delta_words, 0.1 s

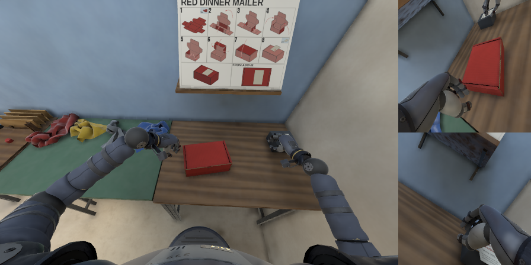R 379 562 416, -17 83 53, -3 -54 84, 16, tips 15 32 125, 21 62 125, 4 62 125, -13 63 122, -28 65 109. L -123 535 343, 0 100 0, -67 0 -75, 16, tips 15 -32 125, 21 -62 125, 4 -62 125, -13 -62 122, -28 -65 109. Base. Head 1 49. Camera 1544, 0 75 66, 100 0 0

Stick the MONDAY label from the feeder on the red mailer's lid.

R right 64 down 2 near 27 tipaway 6 cw 9 tipright 8 open 1t500500500i500500500m499500500r500500500l500500500 L right 0 open 1t500500500i500500500m500500500r500500500l500500500 B500500500 E499500
